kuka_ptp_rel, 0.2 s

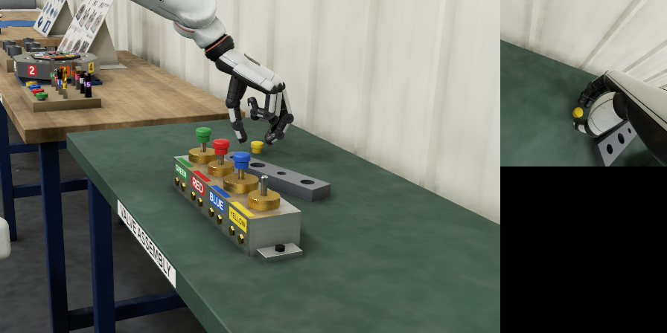R joints 19 20 95 -40 40 37, 684 -261 890, 0 0 -100, 69 -72 0, 37, tips 22 38 177, 33 95 178, 9 96 178, -14 57 93, -30 56 84. Torso joints 378. Base. Camera -371 -1202 1275, 71 64 -31, 68 -73 3

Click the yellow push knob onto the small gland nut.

PTP_REL {A1 0.06, A2 0.48, A3 0.98, A4 -0.64, A5 -1.75, A6 1.55}
GRIP(28.0)
SET_thumb({thumb_x 0.1, thumb_y 2.5, thumb_z 0.0})
SET_index({index_x 0.0, index_y -2.6, index_z 0.1})
SET_middle({middle_x 0.0, middle_y -2.6, middle_z 0.0})
